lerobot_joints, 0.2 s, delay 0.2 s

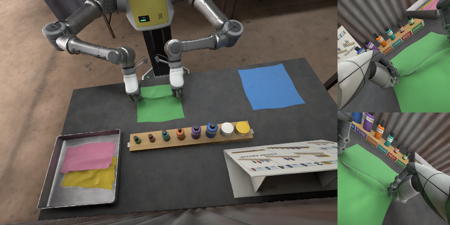R joints 85 51 -78 101 -123 71 -105, 656 -99 44, 2 0 -100, 100 0 2, 0, tips 16 37 134, 25 49 134, 7 52 135, -12 51 132. L joints 62 43 -61 117 38 -90 78, 659 96 44, 2 0 -100, -100 0 -2, 0, tips 17 -40 134, 25 -55 135, 6 -56 135, -11 -51 132. Torso joints 631. Base. Camera 1176 104 759, -50 -7 -86, 8 99 -12
{"right_j1.pos": 84.8, "right_j2.pos": 51.1, "right_j3.pos": -78.2, "right_j4.pos": 100.6, "right_j5.pos": -123.1, "right_j6.pos": 70.6, "right_j7.pos": -104.9, "right_grip.pos": 0, "right_thumb_x.pos": 16.2, "right_thumb_y.pos": 36.6, "right_thumb_z.pos": 134.2, "right_index_x.pos": 24.7, "right_index_y.pos": 49.1, "right_index_z.pos": 134.0, "right_middle_x.pos": 6.7, "right_middle_y.pos": 51.9, "right_middle_z.pos": 135.2, "right_ring_x.pos": -11.5, "right_ring_y.pos": 51.4, "right_ring_z.pos": 131.5, "left_j1.pos": 61.6, "left_j2.pos": 43.2, "left_j3.pos": -60.7, "left_j4.pos": 116.6, "left_j5.pos": 37.7, "left_j6.pos": -90.2, "left_j7.pos": 78.3, "left_grip.pos": 0, "left_thumb_x.pos": 16.9, "left_thumb_y.pos": -40.3, "left_thumb_z.pos": 133.5, "left_index_x.pos": 25.2, "left_index_y.pos": -55.0, "left_index_z.pos": 135.2, "left_middle_x.pos": 6.4, "left_middle_y.pos": -56.3, "left_middle_z.pos": 135.4, "left_ring_x.pos": -11.4, "left_ring_y.pos": -51.2, "left_ring_z.pos": 131.5, "t1.pos": 631.1, "forward.pos": 0.0, "left.pos": 0.0, "turn_left.pos": 0.0}

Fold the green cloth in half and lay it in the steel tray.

{"right_j1.pos": 86.5, "right_j2.pos": 51.8, "right_j3.pos": -77.3, "right_j4.pos": 100.6, "right_j5.pos": -120.8, "right_j6.pos": 71.7, "right_j7.pos": -106.1, "right_grip.pos": 0, "right_thumb_x.pos": 18.2, "right_thumb_y.pos": 54.6, "right_thumb_z.pos": 128.2, "right_index_x.pos": 22.2, "right_index_y.pos": 41.6, "right_index_z.pos": 130.8, "right_middle_x.pos": 6.5, "right_middle_y.pos": 47.5, "right_middle_z.pos": 132.5, "right_ring_x.pos": -11.5, "right_ring_y.pos": 51.9, "right_ring_z.pos": 131.5, "left_j1.pos": 63.3, "left_j2.pos": 43.6, "left_j3.pos": -59.0, "left_j4.pos": 117.3, "left_j5.pos": 40.2, "left_j6.pos": -92.1, "left_j7.pos": 77.8, "left_grip.pos": 0, "left_thumb_x.pos": 18.0, "left_thumb_y.pos": -54.5, "left_thumb_z.pos": 128.0, "left_index_x.pos": 22.7, "left_index_y.pos": -45.4, "left_index_z.pos": 131.1, "left_middle_x.pos": 5.8, "left_middle_y.pos": -50.9, "left_middle_z.pos": 132.9, "left_ring_x.pos": -11.4, "left_ring_y.pos": -51.2, "left_ring_z.pos": 131.5, "t1.pos": 631.1, "forward.pos": -0.1, "left.pos": 0.3, "turn_left.pos": 0.0}
